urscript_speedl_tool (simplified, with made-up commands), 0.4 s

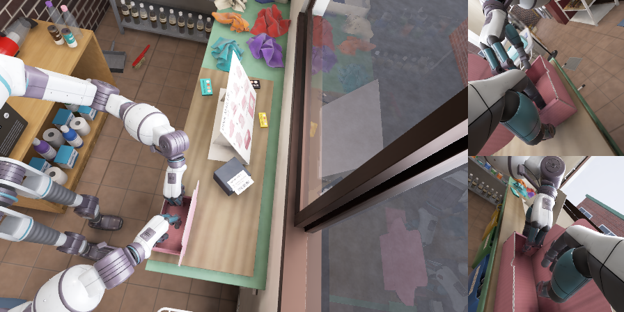R -131 1010 179, 33 93 14, 51 -31 80, 31, tips 22 32 153, 30 83 155, 5 84 155. L -105 1069 321, 25 96 -11, 14 7 99, 13, tips 21 -35 154, 23 -82 155, 9 -54 93. Base. Camera 1949, 10 90 43, 99 -11 0

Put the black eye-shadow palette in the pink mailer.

right: speedl(in_tool([0.000, 0.000, 0.000, 0.00, 0.00, 0.00]), a=5)
right: rq_move(189)
right: set_thumb([0.000, 0.000, 0.000])
right: set_index([0.000, 0.000, 0.000])
right: set_middle([0.000, 0.000, 0.000])
left: speedl(in_tool([-0.015, 0.009, -0.099, 0.01, 0.00, 0.02]), a=5)
left: rq_move(215)
left: set_thumb([0.000, 0.013, 0.000])
left: set_index([-0.002, -0.013, 0.000])
left: set_middle([0.000, 0.000, 0.000])
set_base([0.000, 0.000, 0.000])
